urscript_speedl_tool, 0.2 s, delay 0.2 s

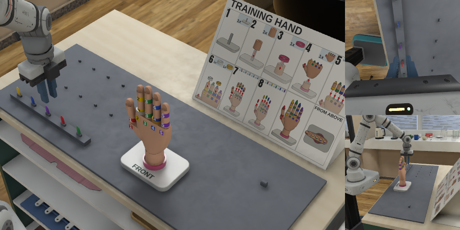R -318 925 1065, 1 100 0, 64 0 77, 17. Camera 1906, 0 68 73, 100 0 0

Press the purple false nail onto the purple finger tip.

speedl(in_tool([0.006, -0.002, 0.003, 0.03, 0.01, 0.00]), a=5)
rq_move(216)
